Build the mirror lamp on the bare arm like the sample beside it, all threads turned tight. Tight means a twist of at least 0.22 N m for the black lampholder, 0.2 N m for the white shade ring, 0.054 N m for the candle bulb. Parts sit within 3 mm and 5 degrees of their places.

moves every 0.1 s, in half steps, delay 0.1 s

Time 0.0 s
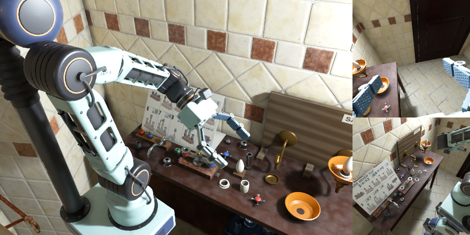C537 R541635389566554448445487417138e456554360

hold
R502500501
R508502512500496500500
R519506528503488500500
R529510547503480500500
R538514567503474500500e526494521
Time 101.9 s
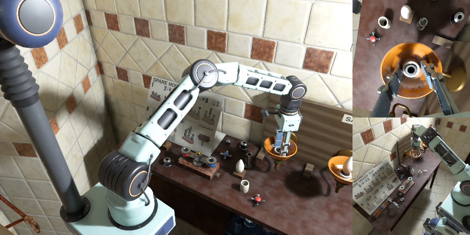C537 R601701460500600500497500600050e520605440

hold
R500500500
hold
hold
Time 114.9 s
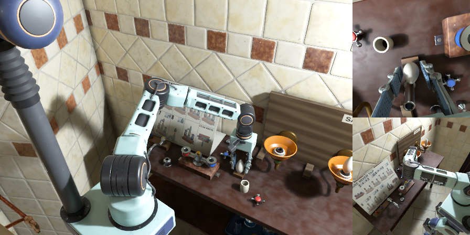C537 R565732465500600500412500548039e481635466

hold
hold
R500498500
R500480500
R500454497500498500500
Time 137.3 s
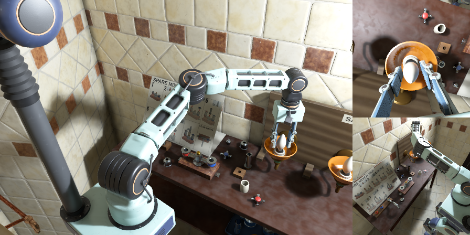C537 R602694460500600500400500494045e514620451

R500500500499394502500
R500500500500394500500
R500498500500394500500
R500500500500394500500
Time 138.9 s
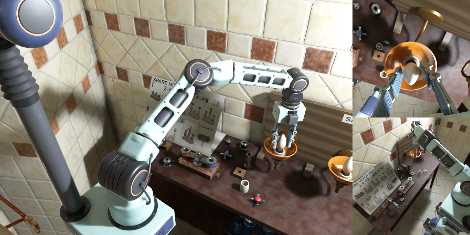C537 R602694460500600500599500516045e517607443

R500500500499394502500
R500500500499394502500
R500500500502394501500
R498500499502394501500
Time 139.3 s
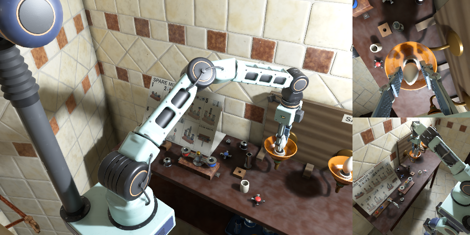C537 R602694460500600500556500583045e518604440

R501500498500402500500
R500500500499438502500
R502500501500480500500
R500500500
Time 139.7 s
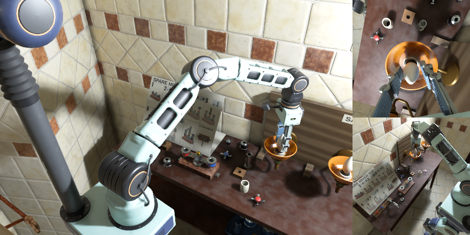C537 R601694460500600500493500600045e520601437

hold
R500500500500500500483
hold
hold
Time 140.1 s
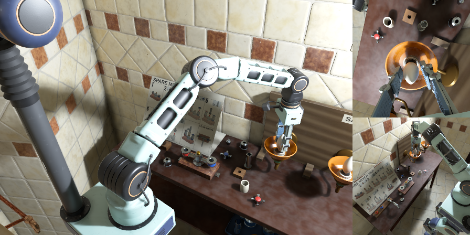C537 R601694460500600500492500600037e520601437

hold
R499500502500508500500
R499500502500546500500
R499500502500586500500
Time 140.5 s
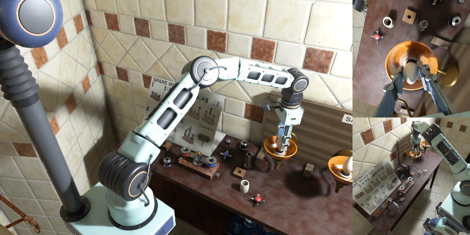C537 R602694460500600500499500600032e519601438

R499500502500602500500
R499500502500604500500
R499500502498604499500
R499500502498606499500
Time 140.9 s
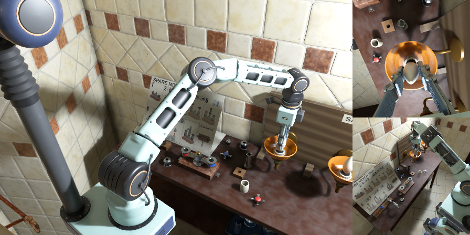C537 R602694460500600500561500579032e519604440

R499500502500606497500
R499500502500606497500
R499500502498606499500
R499500502500606497500
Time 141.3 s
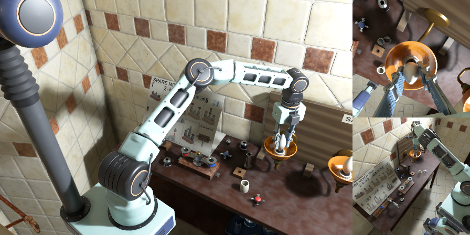C537 R601694460500600500599500510032e517607443

R499500502500604497500
R499500502500606497500
R499500502498606499500
R500500503498606499500
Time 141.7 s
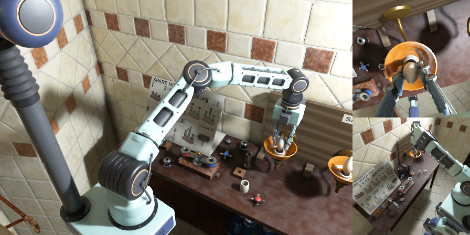C537 R601694460500600501576501435032e516610446

R500500503497606497500
R500500503497606497500e490524515
R500500503498606499500
R500500503498606499500
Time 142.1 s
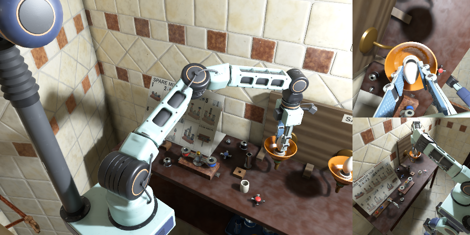C537 R601694460500600501505501400032e515614448

R500500503498606499500
R500500503498606499500
R499500502498606499500
R499500502498606499500
